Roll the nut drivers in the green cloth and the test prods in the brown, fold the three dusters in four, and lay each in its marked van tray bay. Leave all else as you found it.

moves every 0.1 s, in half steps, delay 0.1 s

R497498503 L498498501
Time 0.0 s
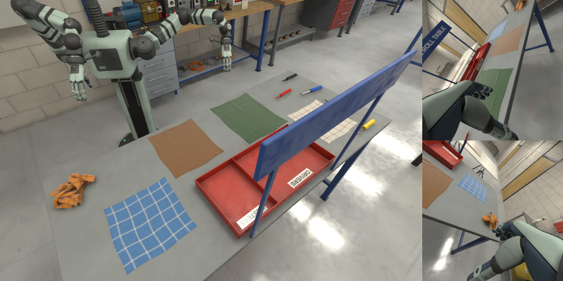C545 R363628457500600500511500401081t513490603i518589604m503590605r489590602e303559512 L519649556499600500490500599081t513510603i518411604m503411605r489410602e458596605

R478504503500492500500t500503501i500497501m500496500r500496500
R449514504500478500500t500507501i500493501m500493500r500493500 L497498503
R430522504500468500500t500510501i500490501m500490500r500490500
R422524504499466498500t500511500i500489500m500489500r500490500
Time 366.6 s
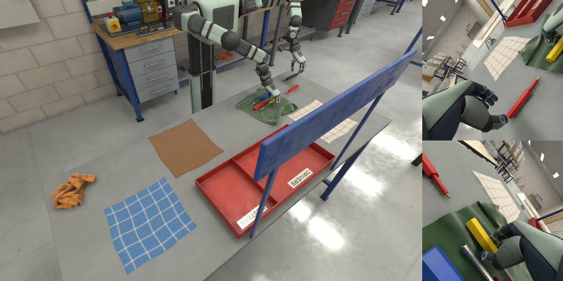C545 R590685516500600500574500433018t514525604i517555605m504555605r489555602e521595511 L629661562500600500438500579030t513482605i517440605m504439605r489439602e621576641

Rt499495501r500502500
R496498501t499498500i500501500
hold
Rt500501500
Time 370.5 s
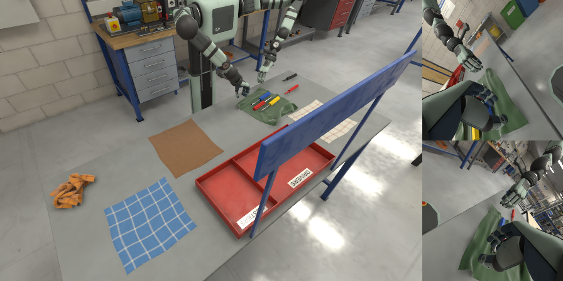C545 R541671514501600500578500563026t513520605i518559605m504559606r489559602e475572485 L576671554500600500561500579030t513482605i517440605m504439605r489439602e624576615

hold
hold
L499498503
hold
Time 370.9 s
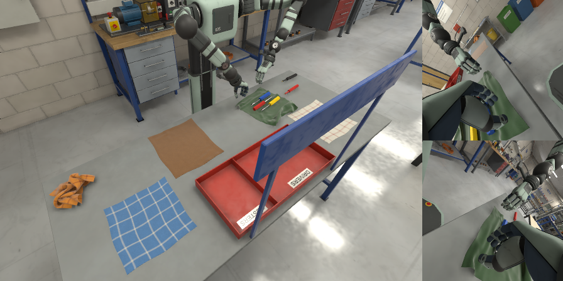C545 R540671514500600500576500565026t513520605i518559605m504559606r489559602e475571485 L575671553500600500564500577030t513482605i517440605m504439605r489439602e624577614

hold
R499500503
R499500503
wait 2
Lt500501500i500498500m500501500
Lt500507501i500491502m500508495r500505498
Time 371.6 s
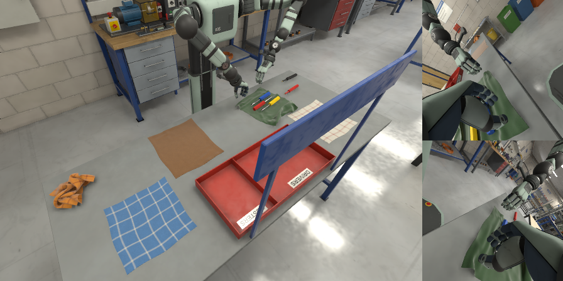C545 R540671514500600500576500565026t513520605i518559605m504559606r489559602e475571485 L575671554500600500564500577030t513482605i517440605m504439605r489439602e624577614

Lt500517501i498482501m501521480r501516489
Lt500523500i496477499m501521468r502525473
Lt500522498i496481497m503514468r502522461
Lm502504479r501511468
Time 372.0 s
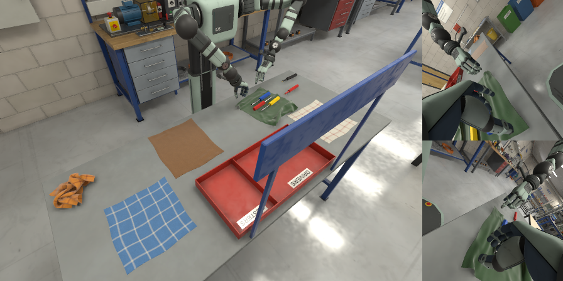C545 R540671514500600500576500565026t513520605i518559605m504559606r489559602e475571485 L575671554500600500564500577049t513501606i515418606m505461580r490460583e624577614

Lm500502490r501502480
Lm500501495
Lm500501496
Rt500499500i500501500m500499499 Li500499500m500500497r500500499
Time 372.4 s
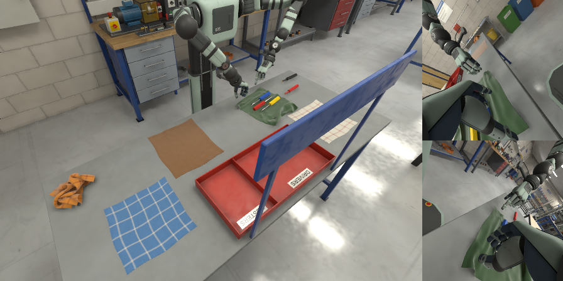C545 R540671514500600500576500565026t513520605i518559605m504559606r489559602e475571485 L575671554500600500564500577060t513510603i513412604m505464565r492466556e624577614

Rt500493501i499509502m500492495r500496498
Rt500482501i498519501m501482481r501482487
Rt500475500i496526499m501481469r502476472
Rt500476498i496521497m500486465r502480461
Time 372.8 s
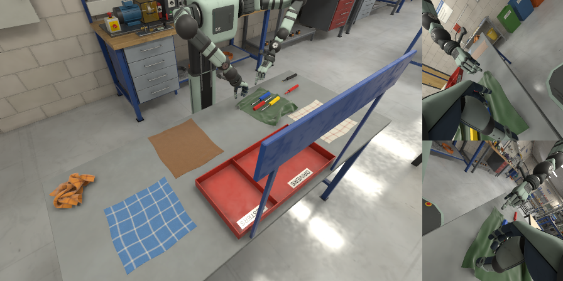C545 R540671514500600500576500565042t512505606i516576607m505542587r490542589e475571485 L575671554500600500564500577060t513510603i513412604m505464562r492466556e624577614

Ri498513497m500494479r501492467
Ri498504498m500499489
Rm501500496
Rm501500497r500500498
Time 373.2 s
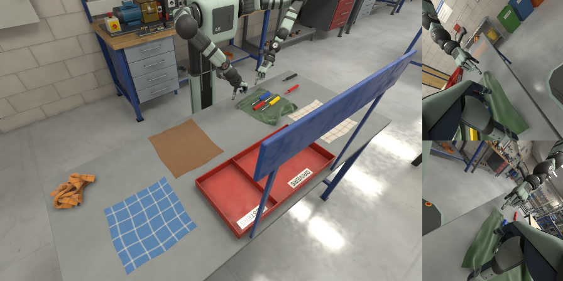C545 R540671514500600500576500565059t512490603i513588604m504536565r491534557e475571485 L575671554500600500564500577060t513510603i513412604m505464562r492466556e624577614

Rm501500498
hold
Ri500504499
hold
hold
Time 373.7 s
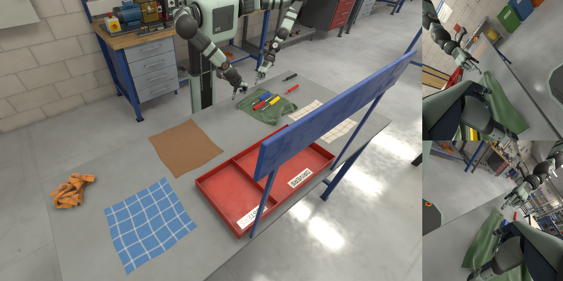C545 R540671514500600500576500565059t512490603i513586605m505537562r491534556e475571485 L575671554500600500564500577060t513510603i513412604m505464562r492466556e624577614

hold
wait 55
R499500503500498500500t500503501i500499500 L498502501t500498501i500501500
R504510505500494500500t500508501i500496501 L500512500500498500500t500492501i500504501
R511522507500490500500t500511501i500493501 L501522497500496500500t500489501i500507501
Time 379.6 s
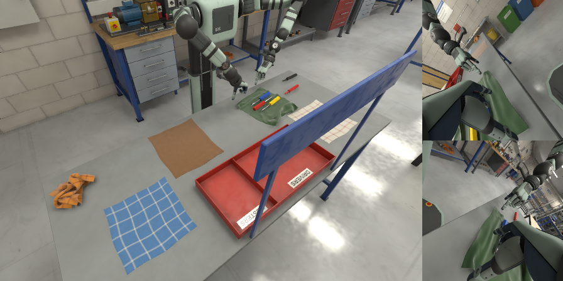C545 R540672514500600500575500566055t512493604i513585605m505537562r491534556e477572486 L575672553500600500563500578056t512509604i513416605m505464562r492466556e624577613

R515526508500490500500t500512500i500493500 L503526497500496500500t500488501i499508500
R513526506501490502500t500511500i500493499 L503526497500496500500i499507499
R506524504t500511500i500494499 L500524500
R499522504500498500500t500511500i500494499 L498522501t500497498i500505499
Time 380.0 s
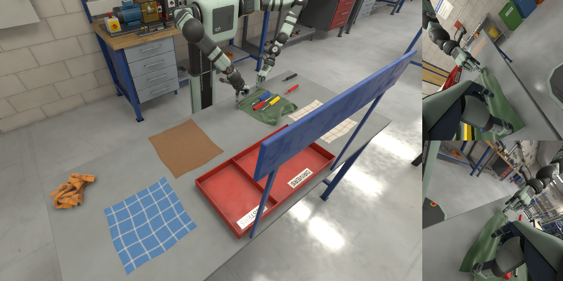C545 R543678515499600500570500571036t512507605i513575606m505537562r491534556e483576486 L576678553500600500561500579039t513496605i512426606m505464562r492466556e624581611

R497520503t500511500i500492500 L496520501t500494499i500507500
R496522501t500510500i500490500 L498520501t500491500i500510500
R497522499i500489500 L498522501t500490500i500511500
R498520501t500502500i500493500 L498520501t500490500i500510500
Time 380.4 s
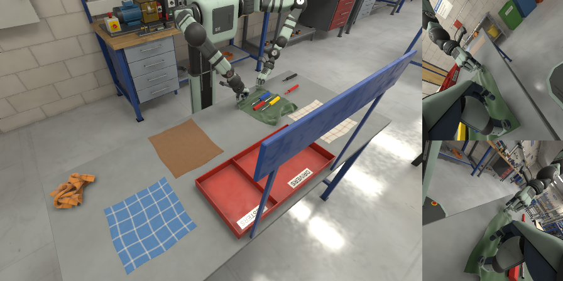C545 R543683515499600500570500571019t513519605i513564606m505537562r491534556e484580486 L576683553500600500561500579026t513488605i512436605m505464562r492466556e624584609

R498512501t500502500i500495500 L498510501t500491500i500505500
Rr500500499 Lt500500499i501504500
Rt501509498i501491498m500500498r500500498 L499500503t500493499i501511498m500500499r500500498
Rt500501500i500499500m499500500r500500499 Lt500499500i500501500m500500501r500500499
